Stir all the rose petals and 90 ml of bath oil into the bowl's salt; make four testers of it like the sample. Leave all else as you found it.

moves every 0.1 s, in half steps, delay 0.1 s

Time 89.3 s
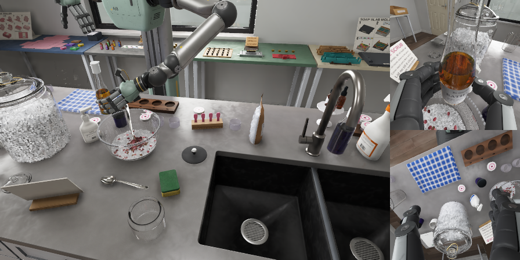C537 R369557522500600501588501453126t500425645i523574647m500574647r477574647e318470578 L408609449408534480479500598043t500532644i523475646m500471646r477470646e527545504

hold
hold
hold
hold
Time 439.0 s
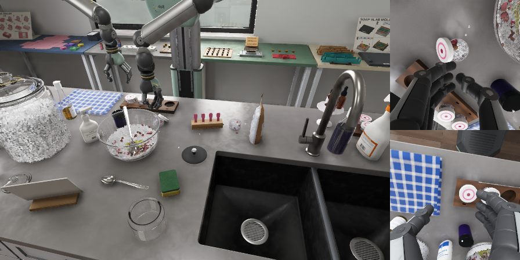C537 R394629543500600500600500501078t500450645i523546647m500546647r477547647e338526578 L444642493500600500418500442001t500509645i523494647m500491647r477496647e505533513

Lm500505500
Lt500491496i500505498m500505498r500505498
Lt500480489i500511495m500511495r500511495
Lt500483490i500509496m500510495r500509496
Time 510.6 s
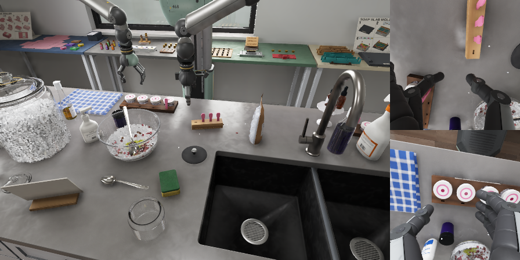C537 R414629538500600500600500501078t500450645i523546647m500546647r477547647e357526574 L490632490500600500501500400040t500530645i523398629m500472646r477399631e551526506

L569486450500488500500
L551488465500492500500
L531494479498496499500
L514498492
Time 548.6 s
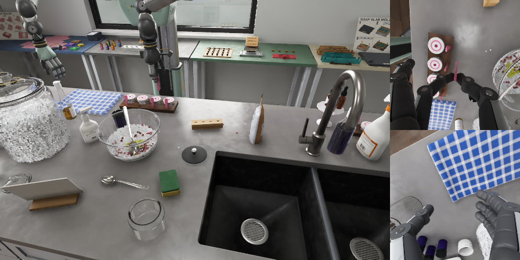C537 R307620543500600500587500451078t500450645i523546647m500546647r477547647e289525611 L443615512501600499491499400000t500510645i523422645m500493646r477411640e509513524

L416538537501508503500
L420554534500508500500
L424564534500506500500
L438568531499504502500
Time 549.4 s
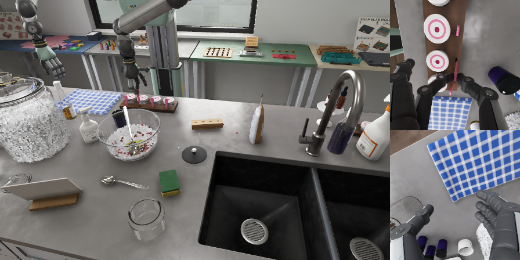C537 R307620543500600500587500451078t500450645i523546647m500546647r477547647e289525611 L418638523501600500484500401000t500510645i523422645m500493646r477411640e481529519

hold
hold
L502498504
hold
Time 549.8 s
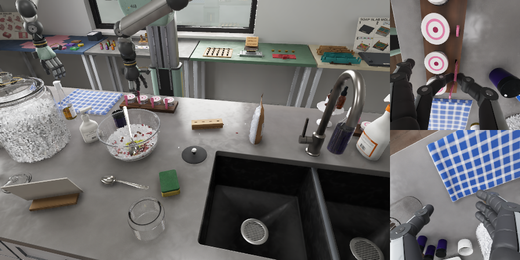C537 R308620543500600500587500451078t500450645i523546647m500546647r477547647e289525611 L419639522501600500484500401000t500510645i523422645m500493646r477411640e481530519

L505504503
L507510504
L506512506
L502508504
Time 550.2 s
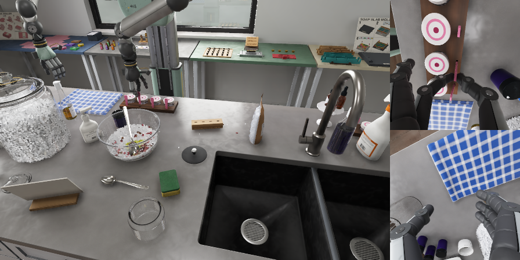C537 R308620543500600500587500451078t500451645i523546647m500546647r477547647e289525611 L419641523501600500484500401000t500510645i523422645m500493646r477411640e481532519

L502504501
hold
hold
hold
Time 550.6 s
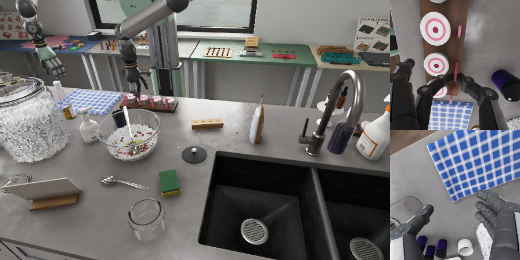C537 R307620543500600500587500451078t500450645i523546647m500546647r477547647e289525611 L419642523501600500484500401000t500510645i523422645m500493646r477411640e481532519

hold
hold
L503498502
hold
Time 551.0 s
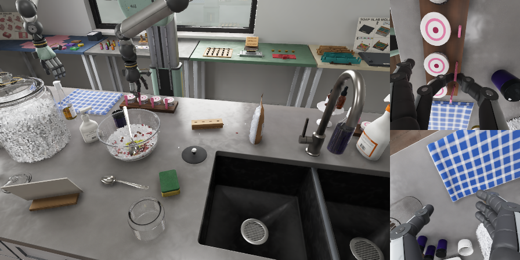C537 R308620543500600500587500451078t500451645i523546647m500546647r477547647e289525611 L419642523501600500484500401000t500510645i523422645m500493646r477411640e481532519

hold
L503500502
L502502501
L500504500
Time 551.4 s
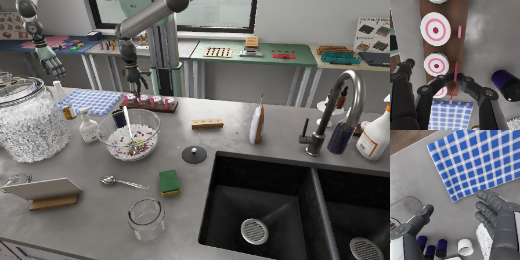C537 R308620543500600500587500451078t500451645i523546647m500546647r477547647e289525611 L419642523501600500484500401000t500510645i523422645m500493646r477411640e481532519

L500506500
L501508503
L501508503
L502510501
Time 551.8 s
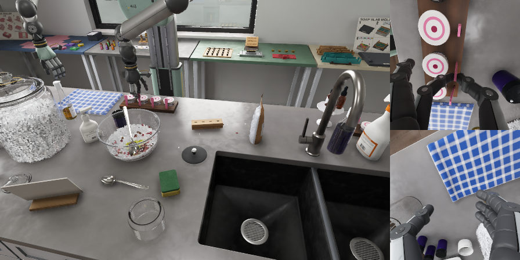C537 R307620543500600500587500451078t500450645i523546647m500546647r477547647e289525611 L419644523501600500484500401000t500510645i523422645m500493646r477411640e480534519

L502512501
L503510502
L503504502
hold
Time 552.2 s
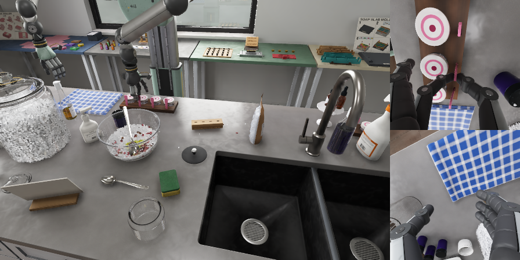C537 R307620543500600500587500451078t500451645i523546647m500546647r477547647e289525611 L419646523501600500484500401000t500510645i523422645m500493646r477411640e480535520

L501500503
hold
hold
Lt500494498m500510496
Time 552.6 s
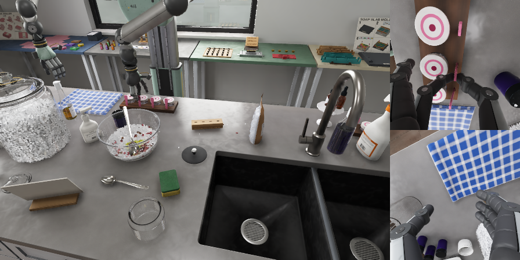C537 R308620543500600500587500451078t500450645i523546647m500546647r477547647e289525611 L418646523501600500484500401000t500510645i523422645m500493646r477411640e480535520

L503498502t500498499m500503499
Lt500501500m500499500
hold
Lt500501500
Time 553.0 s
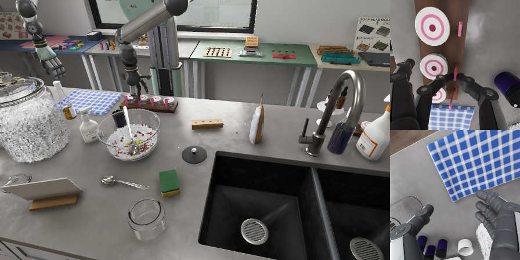C537 R308620543500600500587500451078t500451645i523546647m500546647r477547647e289525611 L419646523501600500484500401002t500511645i523422645m500492647r477411640e480535520

Lt500501500m500499500
Lt500503500m500497500
Lt500507499i500492496m500492499r500495497
Lt500510500i500485491m500490500r500493495
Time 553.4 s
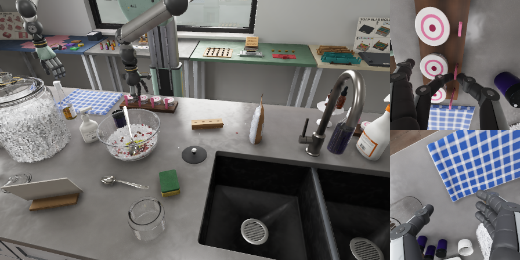C537 R308620543500600500587500451078t500451645i523546647m500546647r477547647e289525611 L419646523501600500484500401008t500514645i523420644m500489647r477410640e480535520

Lt500512500i500481489m500488500r500491493
Lt500512500i500485490m500488500
Lt500510500i500490493m500490500r500493494
Lt500506500i500494495r500493494
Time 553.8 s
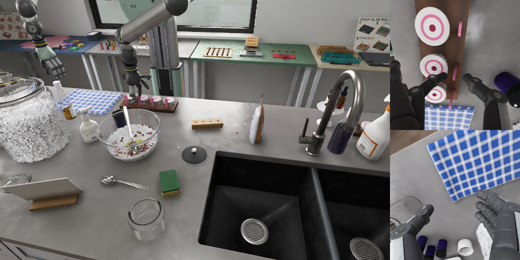C537 R308620543500600500587500451078t500451645i523546647m500546647r477547647e289525611 L419646523501600500484500401034t500527645i523401632m500475647r477404635e480535520

Lr500493494
Lr500496496
Li500498498r500497497
L502496501r500498498
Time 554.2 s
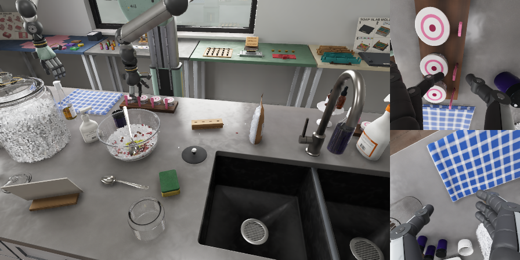C537 R308620543500600500587500451078t500450645i523546647m500546647r477547647e289525611 L419646523501600500484500401040t500529645i523399631m500472647r477401632e480535520

L502480501r500496496
L503460502r500496496
L504432500
L506412501
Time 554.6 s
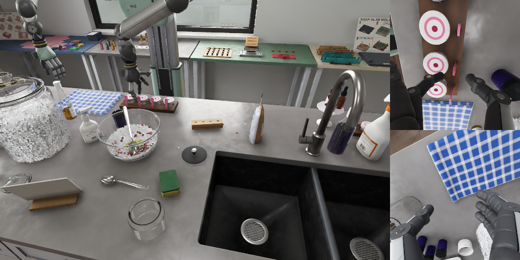C537 R307620543500600500587500451078t500450645i523546647m500546647r477547647e289525611 L419638523500600500484500401040t500529645i523399631m500472647r477401632e482530519

L520406505
L539416509
L565430515e565446508
L586444523e577436515
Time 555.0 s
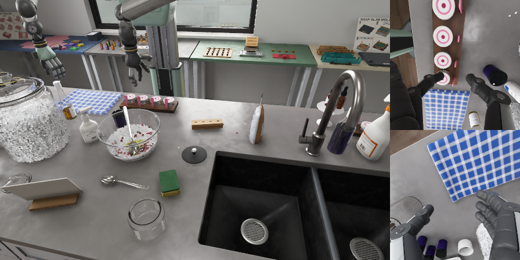C537 R307620543500600500587500451078t500450645i523546647m500546647r477547647e289525611 L426620525500600499484499401040t500529645i523399631m500472647r477401632e492518520

L593448524e583442521
L585454522e577462522
L564466517e561478519
L540478512e537488512
